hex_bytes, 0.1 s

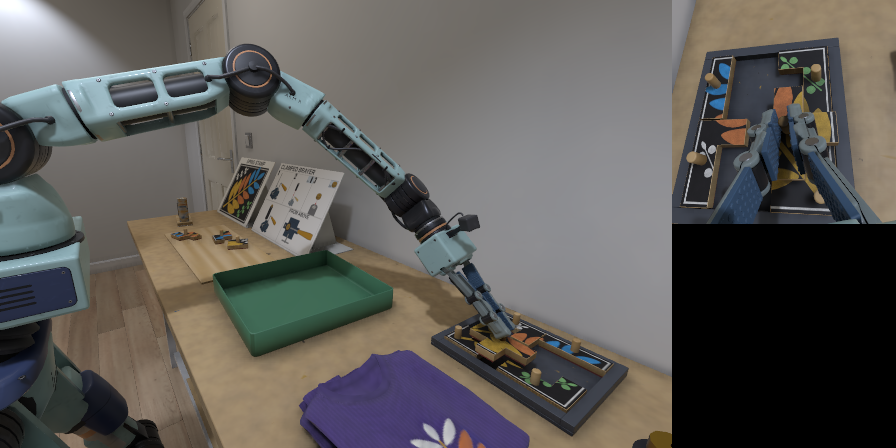R 283 315 498, 51 70 -50, -69 -1 -72, 11. Base. Camera 385, 0 27 96, 100 0 0

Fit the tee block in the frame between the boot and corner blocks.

80D7F48157F680080BFFE800800800
